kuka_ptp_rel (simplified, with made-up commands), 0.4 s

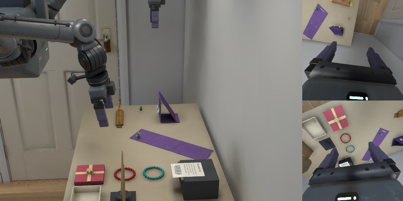R joints 9 120 -8 124 -61 27 136, 368 -437 228, 14 13 -98, 12 98 15, 94. L joints 142 -5 -141 62 -73 70 142, 561 83 404, 0 0 -100, 0 100 0, 94. Torso joints 559. Base. Camera 453 -1582 798, 5 91 -42, 100 -6 -1

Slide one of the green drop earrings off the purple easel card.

R: PTP_REL {A1 14.73, A2 -7.37, A3 -14.12, A4 1.36, A5 -1.41, A6 -1.17, A7 -5.93}
L: PTP_REL {A1 0.00, A2 -0.05, A3 -0.06, A4 -0.07, A5 0.01, A6 0.06, A7 -0.04}
